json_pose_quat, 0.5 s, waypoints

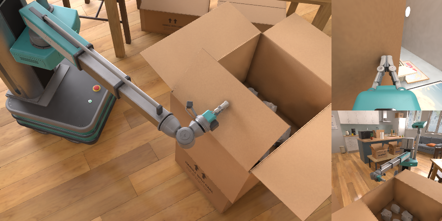R 967 -237 866, 56 80 20, -12 -16 98, 0. Camera 952 -926 1907, -16 49 -86, 96 29 -1
{"arm": {"position": [0.967, -0.237, 0.866], "rotation": [0.234, 0.189, 0.602, 0.739], "gripper": 0.000}}

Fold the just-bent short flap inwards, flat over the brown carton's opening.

{"arm": {"position": [1.018, -0.164, 0.801], "rotation": [0.202, 0.223, 0.713, 0.633]}}
